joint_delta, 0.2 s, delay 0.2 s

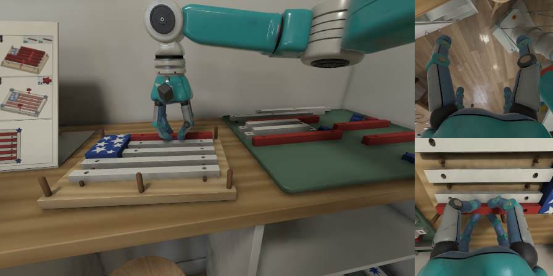R joints 63 48 -54 92 77 -96 41, 498 -238 41, -1 0 -100, 98 18 -1, 21, tips 0 -16 121, 18 0 122, 0 18 122, -18 0 122. L joints 73 69 -42 130 -73 106 -11, 332 249 203, 0 0 -100, 0 -100 0, 126, tips 0 73 123, 73 0 123, 0 -73 123, -73 0 123. Torso joints 436. Base. Head -38 24. Camera 150 -57 203, 72 -56 -41, -62 -79 0

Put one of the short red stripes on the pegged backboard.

R500500500500499500502503t500497500i502500500m500502500r498500500 B500500500
